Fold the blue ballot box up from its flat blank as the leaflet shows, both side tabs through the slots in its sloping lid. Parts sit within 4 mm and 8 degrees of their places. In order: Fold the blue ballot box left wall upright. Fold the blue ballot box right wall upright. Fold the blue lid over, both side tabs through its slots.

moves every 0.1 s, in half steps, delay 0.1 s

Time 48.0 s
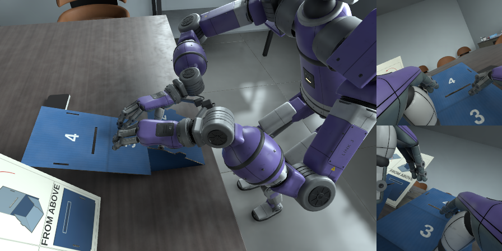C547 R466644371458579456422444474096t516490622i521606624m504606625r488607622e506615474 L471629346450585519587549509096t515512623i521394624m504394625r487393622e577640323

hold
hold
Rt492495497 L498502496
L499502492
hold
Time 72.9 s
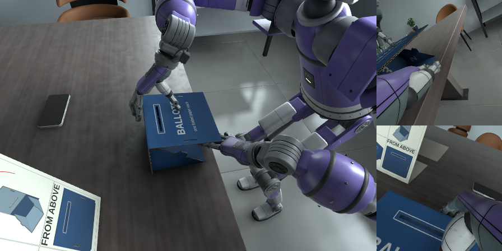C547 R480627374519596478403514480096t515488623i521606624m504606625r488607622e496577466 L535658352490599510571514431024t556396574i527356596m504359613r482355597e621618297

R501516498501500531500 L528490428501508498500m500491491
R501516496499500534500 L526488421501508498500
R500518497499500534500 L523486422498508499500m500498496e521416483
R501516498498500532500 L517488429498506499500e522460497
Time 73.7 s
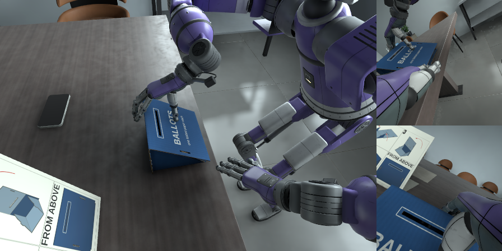C547 R479632373478595478406474480096t514489623i521606624m504606625r488607622e495580461 L544653325490599511564515424028t556396574i527356596m504350606r482355597e634596292

R496510499495500516500
R497508500496500512500 Lm500501500
R497508500498500509500t501502501 Lm500497496
Rt501503501 L500502500
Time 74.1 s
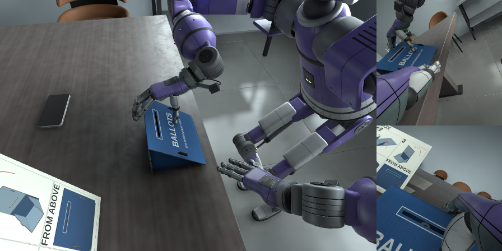C547 R479633373468591475409463480096t515487622i521606624m504606625r488607622e495583461 L544653324491599511563514424028t556396574i527356596m504351607r482355597e634596292

R497510500500502503500t501504501
Rt501505502
Rt501505501
hold
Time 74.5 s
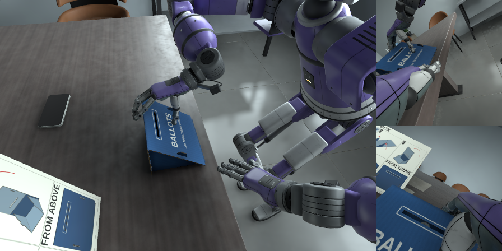C547 R478633373466591475410461481096t516489623i521606624m504606625r488607622e495583460 L545653324491599511563514424028t556396574i527356596m504350607r482355597e634596292

R496510499t501505501
Rt500503501
R496508499500500500500t500502500 L500498497
R494504501503500490500t500502500i500498501e500488503 L501490493
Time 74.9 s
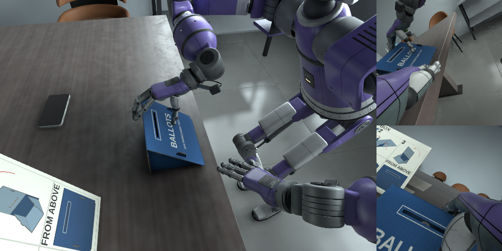C547 R478633373467591475410461481096t516490623i521607624m504606625r488607622e495583460 L544653324491599511563514424028t556396574i527356596m504350606r482355597e634596292

R492496501506502479500 L501482486
R492480501503502480500 L502472478
R492462501501500486500t499498500 L503464477
R488446509t499496500 L505456474
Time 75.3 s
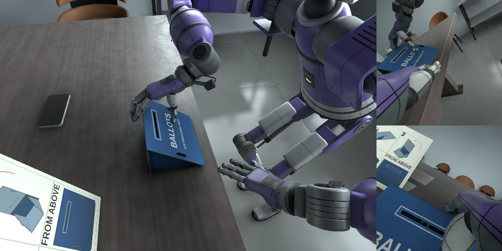C547 R478632373477595478406473480096t516492623i521605624m504606625r488607622e495580461 L545650322491599511563514424028t556396574i527356596m504350606r482355597e635597293

R485440519501500498500i500501500e505462526 L505456471
R490436533e509458535 L502456471
R497432546e513460548 L502456471
R502432560e518466565 L504458472
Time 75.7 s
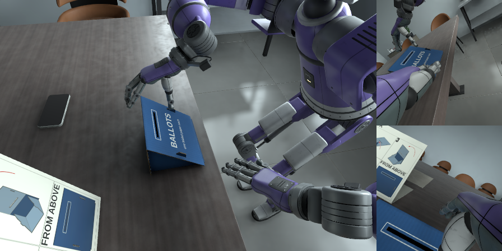C547 R475619377480595478405475480096t515488623i521605624m504606625r488607622e496572467 L546640316490599511563514424028t556396574i527356596m504350606r482355597e636598293

R502436562e523470568 L502462474e500494497
R503446558 L502470478
R503458548 L502478484
R502476527 L501488493
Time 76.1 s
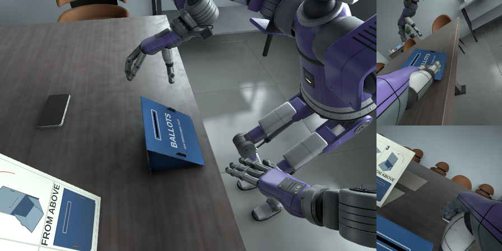C547 R476606389480595478405475480096t515488623i521604625m504606625r488607622e501566481 L546632310490599511563515424028t556396574i527356596m504350606r482355597e636597293

R500492510
hold
hold
hold
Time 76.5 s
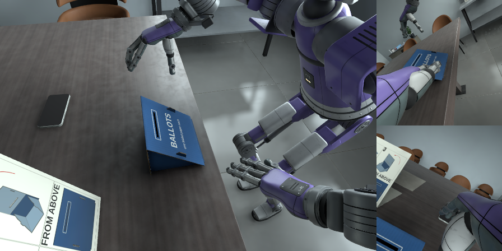C547 R476603393480595478405475480096t515488623i521604625m504606625r488607622e502565484 L546631309491599511563514424028t556396574i527356596m504350606r482355597e635597293

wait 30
Lm500501500
Lm500497496
hold
hold
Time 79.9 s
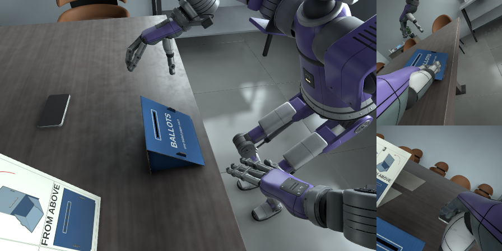C547 R476603393480595478405475480096t515488623i521604625m504606625r488607622e502565484 L546631309491599511563514424028t556396574i527356596m504351608r482355597e635597293

hold
hold
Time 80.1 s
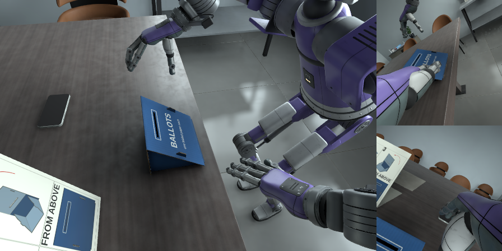C547 R476603393480595478405475480096t515488623i521604625m504606625r488607622e502565484 L546631309491599511563514424028t556396574i527356596m504350607r482355597e635597293

hold
hold
hold
hold
hold
hold
hold
hold
hold
hold
hold
hold
hold
hold
hold
hold
hold
hold
hold
hold
hold
hold
hold
hold
hold
hold
hold
hold
hold
hold
hold
hold
hold
hold
hold
hold
hold
hold
hold
hold
hold
hold
hold
hold
hold
hold
hold
hold
hold
hold
hold
Lm500501500
Lm500497496
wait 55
Lm500501500
Lm500497496
done
